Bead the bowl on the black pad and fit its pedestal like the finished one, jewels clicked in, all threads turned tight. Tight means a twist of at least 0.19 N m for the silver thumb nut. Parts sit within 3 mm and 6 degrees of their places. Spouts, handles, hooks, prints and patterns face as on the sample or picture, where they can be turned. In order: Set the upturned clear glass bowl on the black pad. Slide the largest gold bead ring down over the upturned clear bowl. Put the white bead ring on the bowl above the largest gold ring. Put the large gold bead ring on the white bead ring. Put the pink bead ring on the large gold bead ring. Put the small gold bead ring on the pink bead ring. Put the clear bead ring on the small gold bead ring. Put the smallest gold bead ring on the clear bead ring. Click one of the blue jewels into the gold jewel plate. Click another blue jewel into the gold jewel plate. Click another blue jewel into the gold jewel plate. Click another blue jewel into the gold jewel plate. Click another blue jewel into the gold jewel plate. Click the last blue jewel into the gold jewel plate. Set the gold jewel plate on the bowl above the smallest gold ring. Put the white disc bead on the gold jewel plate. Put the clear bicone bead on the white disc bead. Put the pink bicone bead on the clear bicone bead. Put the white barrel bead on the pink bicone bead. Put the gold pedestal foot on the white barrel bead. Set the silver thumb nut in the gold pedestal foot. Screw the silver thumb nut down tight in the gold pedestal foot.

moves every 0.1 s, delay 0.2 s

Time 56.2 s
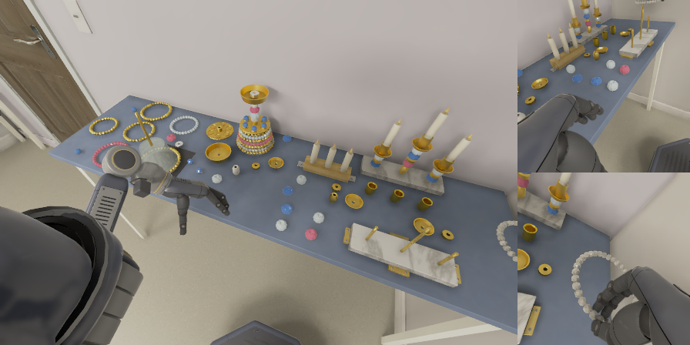C550 R641619285500600500567500574007t515536624i524558625m507558626r490542556l478542551e618550189 L463633322523588458412500452096t515512623i521394624m504394625r487393622l472396602e409620265

R500478499
R500489499
hold
R500499499
hold
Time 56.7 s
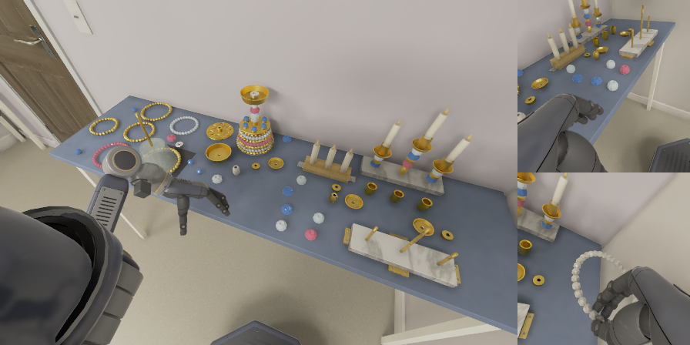C550 R641605285500600500567500574007t515536624i524558625m507558626r490542556l478542551e616541188 L464634322523588458412500452096t515512623i521394624m504394625r487393622l472396602e410620265

R499499499
Re502511499
Re504522499
Re504524499
hold
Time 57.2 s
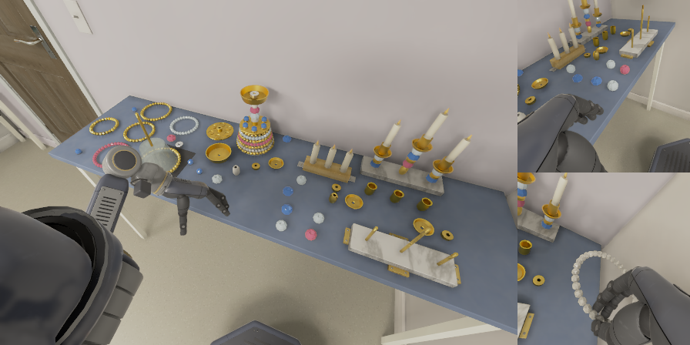C550 R641605285500600500567500574007t515536624i524558625m507558626r490542556l478542551e616543187 L464634322523588458412500452096t515512623i521394624m504394625r487393622l472396602e410620265

hold
hold
hold
B500502500
B500507500
B500513500
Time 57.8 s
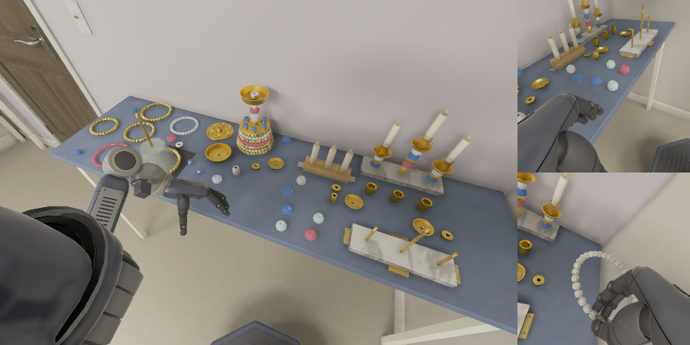C550 R641605285500600500567500574007t515536624i524558625m507558626r490542556l478542551e617549187 L463634322523588458412500452096t515512623i521394624m504394625r487393622l472396602e410620265

B500519500
B500525500
B501531500
Rt501517494m499488494r500501499 B501536500
R499499500 B500541500
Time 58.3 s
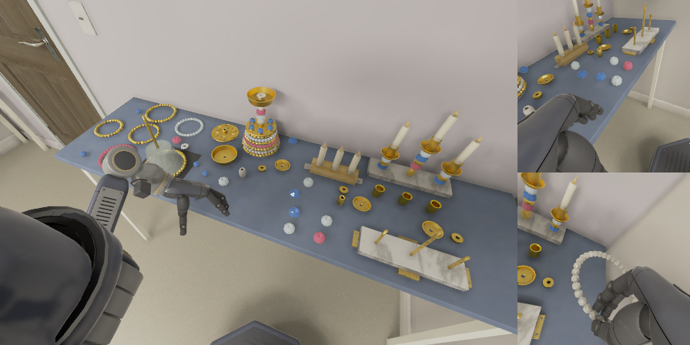C550 R641606285499600500567500574007t515536624i524558625m507558626r490542556l478542551e616549187 L463634322523588458412500452096t515512623i521394624m504394625r487393622l472396602e409620265

B500546500
B501550500
B501554500
B500559500
B500562500
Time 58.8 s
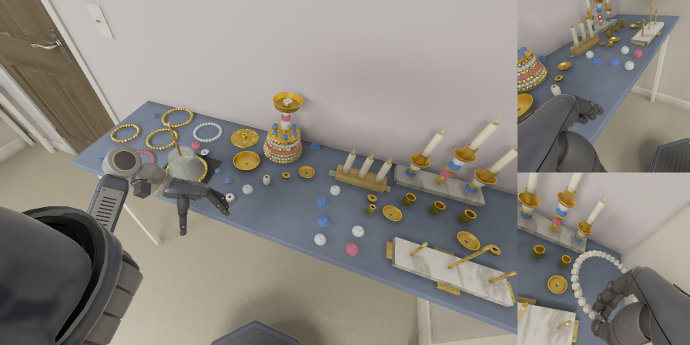C550 R641606285499600500567500574007t515536624i524558625m508558626r490543556l478542551e616549187 L463634322523588458412500452096t515512623i521394624m504394625r487393622l472396602e409620265

B501565500
B501567499
B501569499
B501570500
B500571500
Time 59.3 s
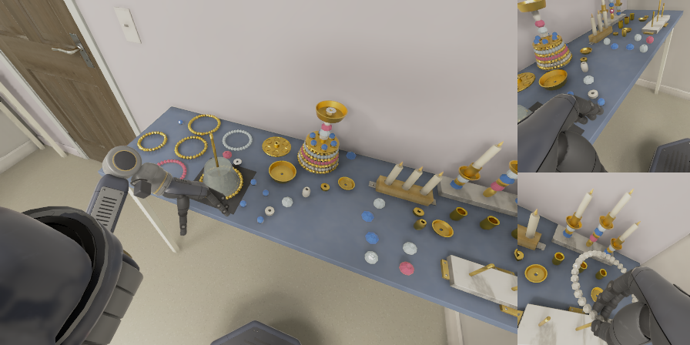C550 R641605285500600500567500574007t515536624i524558625m508558626r490543556l478542551e616549187 L463634322523588458412500452096t515512623i521394624m504394625r487393622l472396602e409620265

B500571500
B501570500
B501570500
B501569500
B501566500
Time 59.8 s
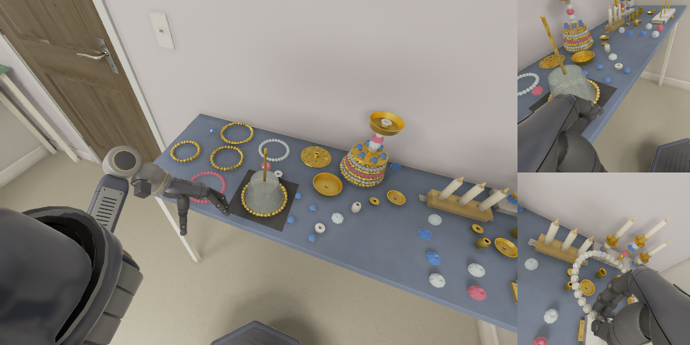C550 R642605285500600500567500574007t515536624i524558625m508558626r490543556l478542551e617549187 L464634322523588458412500452096t515512623i521394624m504394625r487393622l472396602e410620265

B501564500
B500561500
Rm498487493 B500558500
B500554500
B501550499
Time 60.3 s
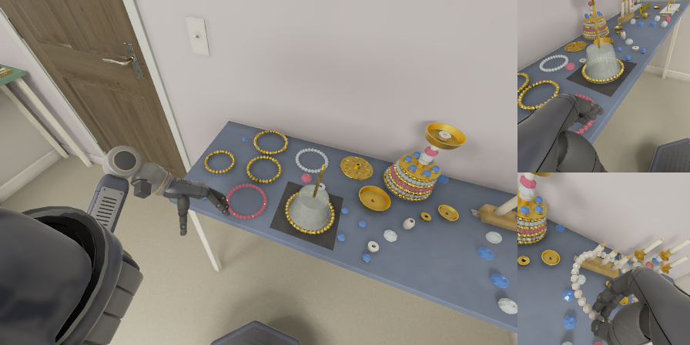C550 R642605285500600500567500574007t515536624i524558625m508558626r490543556l478542551e617549186 L464634322523588458412500452096t515512623i521394624m504394625r487393622l472396602e410620265

B501545499
B501540500
B500535500
B500529500
B500523500
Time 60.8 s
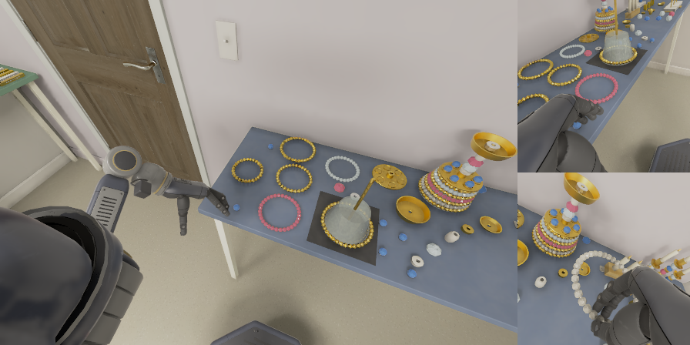C550 R642605285500600500567500574007t515536624i524558625m507558625r490543556l478542551e617549186 L464634322524588458412500452096t515512623i521394624m504394625r487393622l472396602e410620265

B500517500
B500512500
hold
hold
hold
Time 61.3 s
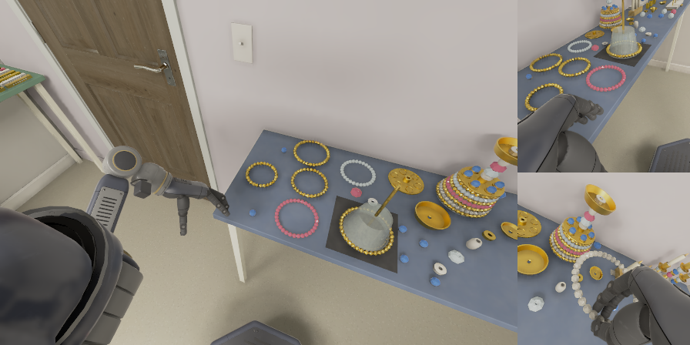C550 R642605285500600500567500574007t515536624i524558625m507558625r490543556l478542551e617549187 L464634322524588458412501452096t515512623i521394624m504394625r487393622l472396602e410620265

hold
hold
hold
R486496503502495499500
R474493507504490499500
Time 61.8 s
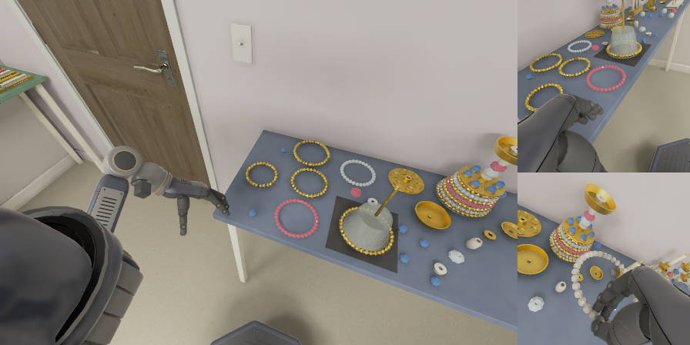C550 R641606285500600500567500574007t515536624i524558625m507558625r490543556l478542551e616549187 L463634322523588458412500452096t515512623i521394624m504394625r487393622l472396602e409620265

R465490509506487498500e497504495
R459489511507484498500e497503495
R456488512507483498500e498504496
R455488512507483498500e499504499
R455488512507482498500
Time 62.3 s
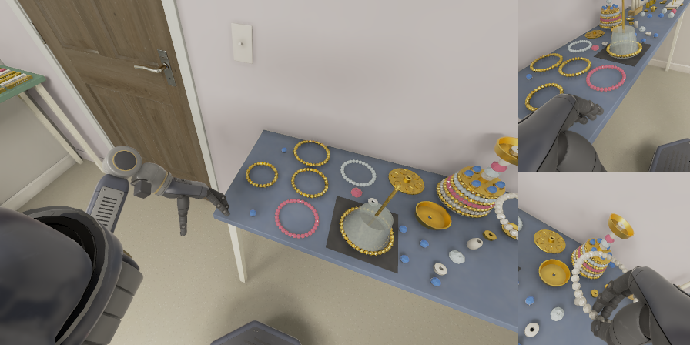C550 R627602290502600508551492585007t515536624i524558625m507557625r490543556l478542551e615551184 L463634322523588458412500452096t515512623i521394624m504394625r487393622l472396602e410620265

R456488513507482498500
R456489513507483498500e505505509
R457489512507483498500
R457489512507482498500
R457490512507483498500e508506516
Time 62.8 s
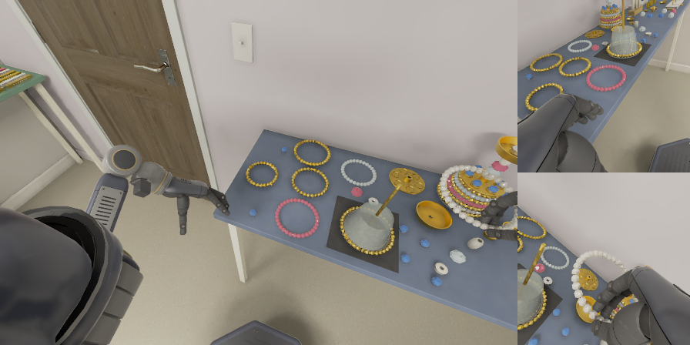C550 R603595298501598521520479596007t515536624i524558625m507557625r490543556l478542551e617553186 L464633322523588458412500452096t515512623i521394624m504394625r487393622l472396602e410620265

R461496511507484498500e508508515
R468506509506486499500e507514515
R480522505503492500500e504522509
R492537501e500530505
R498543499e496534501
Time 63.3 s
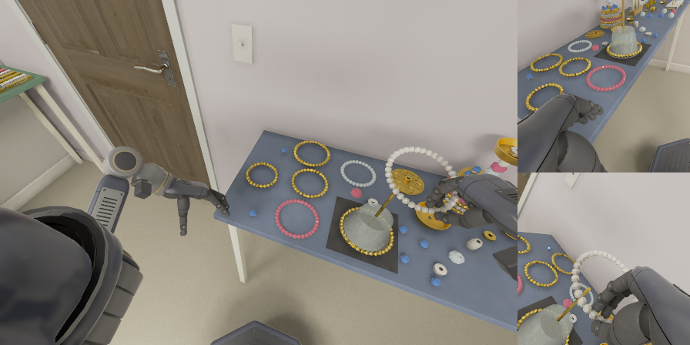C550 R581593305497594533489467594007t515536624i524557625m507557625r490543556l478542551e621559193 L464634322523588458412500452096t515512623i521394624m504394625r487393622l472396602e410620265

R500544499e494535497
R500544499
R499542498
R500535499
R500527499
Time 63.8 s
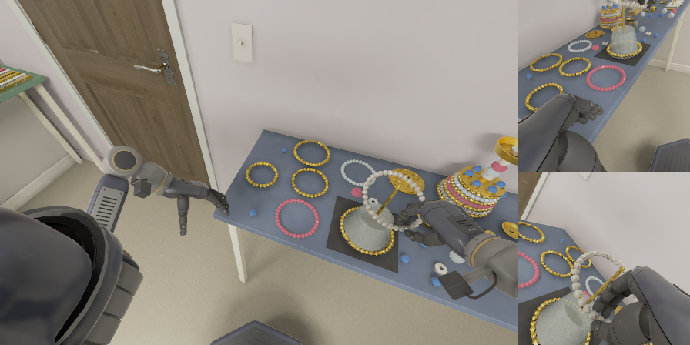C550 R579616306495594533487466593007t515536624i524557625m507557625r490543556l478542551e618577194 L464634322523588458412500452096t515512623i521394624m504394625r487393622l472396602e410620265

R500515499
R500504499
hold
hold
hold
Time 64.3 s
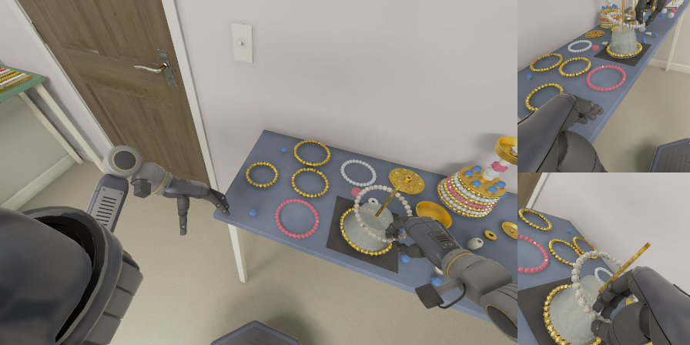C550 R579629306496594534487466593007t515536624i524557625m507557625r490543556l478542551e615586192 L464634322523588458412500452096t515512623i521394624m504394625r487393622l472396602e410620265

hold
R500498499
hold
R500499499
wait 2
R501503498500499500500
R501508497499499500500
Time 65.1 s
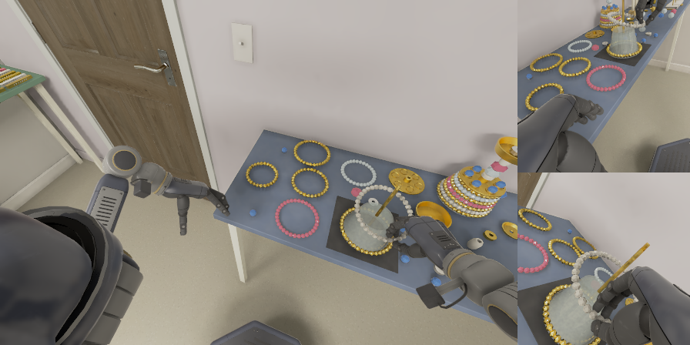C550 R579628306496594533487466593007t515536624i524557625m507557625r490543556l478542551e615585192 L464634322523588458412500452096t515512623i521394624m504394625r487393622l472396602e410620265

R500514497
R500518498
R500519499
R500516499
R500513499
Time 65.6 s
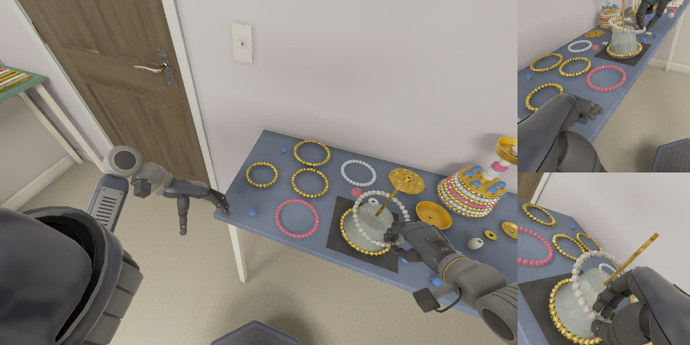C550 R580634305495595532486467594007t515536624i524557625m507557625r490543556l478542551e614587191 L464634322523588458412500452096t515512623i521394624m504394625r487393622l472396602e410620265

R499511499t501513496i499493497m498490495
Rt500504499i500498499m499497498
Rt500499500i500501500m500501500
Rt500498500i500502500m501502500
Rt500497500i500503500m501503500
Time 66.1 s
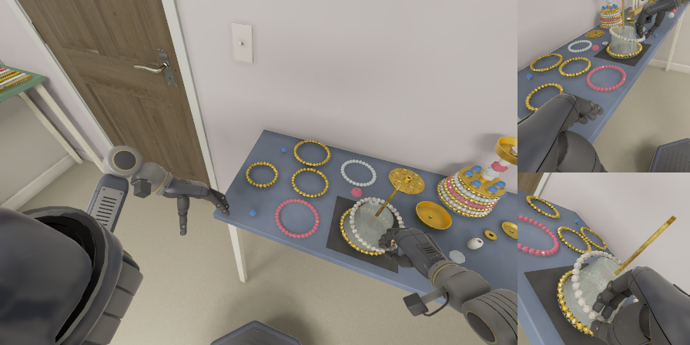C550 R580641305495595532486467594008t515535625i524558625m506558625r490543556l478542551e612591191 L464634322523588458412500452096t515512623i521394624m504394625r487393622l472396602e410620265

Rt500496500i500505500m501505500r500499501l500500501
Rm500504500r500498504l501498503
Rl501498505
Rm499501500r500499506l500499504
Rl500500502
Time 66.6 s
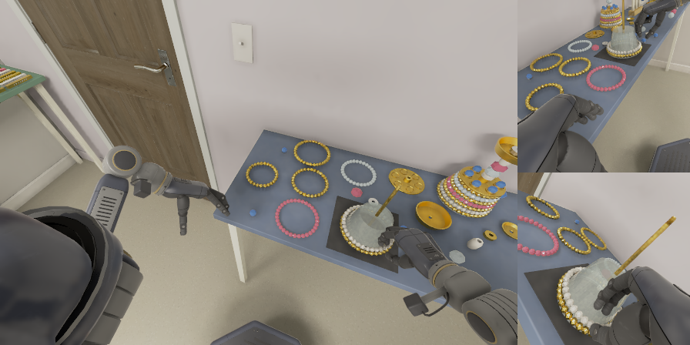C550 R579641305495594532486467593018t515530625i524563625m508563625r490542557l478541552e612591191 L464634322523588458412500452096t515512623i521394624m504394625r487393622l472396602e410620265

Rr500500502l500500502
R500499499r500500502
R500498499r500500502l500500502
hold
R500498499r500500502l500500502
